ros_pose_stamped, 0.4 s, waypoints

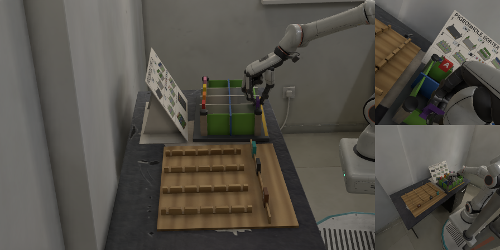R 514 -110 142, 5 3 -100, 99 9 5, 8, tips 22 50 176, 34 79 179, 9 80 178, -14 61 79, -31 59 72. Base. Camera 462 1778 941, 16 -89 -43, -99 -16 -3
pose: {position: {x: 0.5138, y: -0.1095, z: 0.1421}, orientation: {x: 0.674, y: 0.738, z: 0.025, w: 0.008}}
gripper: {position: 0.0081}
thumb: {thumb_x: 0.0219, thumb_y: 0.0499, thumb_z: 0.1765}
index: {index_x: 0.0337, index_y: 0.0791, index_z: 0.1785}
middle: {middle_x: 0.0092, middle_y: 0.0795, middle_z: 0.1778}
ring: {ring_x: -0.0143, ring_y: 0.0612, ring_z: 0.0794}
little: {little_x: -0.0311, little_y: 0.0593, little_z: 0.0719}
base: {forward: 0.0000, left: 0.0000, turn_left: 0.000}

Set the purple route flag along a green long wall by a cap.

pose: {position: {x: 0.5142, y: -0.1097, z: 0.1304}, orientation: {x: 0.674, y: 0.738, z: 0.025, w: 0.009}}
gripper: {position: 0.0000}
thumb: {thumb_x: 0.0243, thumb_y: 0.0630, thumb_z: 0.1725}
index: {index_x: 0.0322, index_y: 0.0717, index_z: 0.1761}
middle: {middle_x: 0.0087, middle_y: 0.0733, middle_z: 0.1751}
ring: {ring_x: -0.0145, ring_y: 0.0616, ring_z: 0.0789}
little: {little_x: -0.0305, little_y: 0.0592, little_z: 0.0719}
base: {forward: -0.0001, left: 0.0000, turn_left: 0.000}
